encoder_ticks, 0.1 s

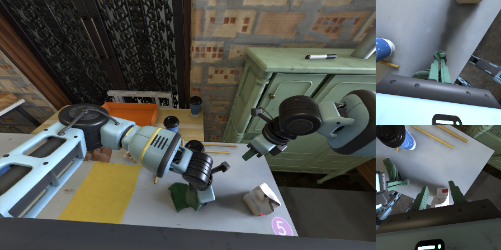R joints 120 55 -103 125 86 -74 33, 423 -212 235, 14 11 -98, 61 -79 0, 51. L joints 102 9 -109 113 69 -64 32, 325 -58 104, 4 -21 -98, -98 -22 1, 3. Torso joints 459. Base. Head 3 45. Camera 162 4 628, 71 4 -71, 5 -100 0
3413,2678,875,3471,3032,1206,2418,51,3214,2152,813,3330,2832,1320,2407,3,459,0,0,2048,2083,2561

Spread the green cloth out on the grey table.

3413,2677,875,3471,3032,1206,2419,51,3248,2204,834,3395,2861,1300,2405,0,459,0,0,2048,2083,2561
